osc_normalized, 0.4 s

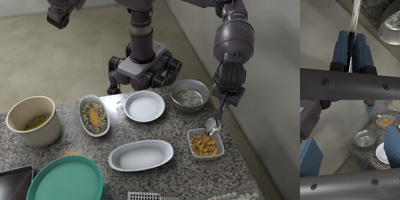R 456 98 1289, -1 100 -7, 99 0 -15, 94. L 520 731 985, -31 3 -95, -10 -99 0, 11. Camera 1116 799 1594, -55 -38 -74, -55 84 -2

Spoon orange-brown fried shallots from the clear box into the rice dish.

[0.000, 0.000, 0.000, 0.000, 0.000, 0.000, -1.00, 0.034, 0.002, -0.229, 0.003, 0.047, -0.012, 1.00]
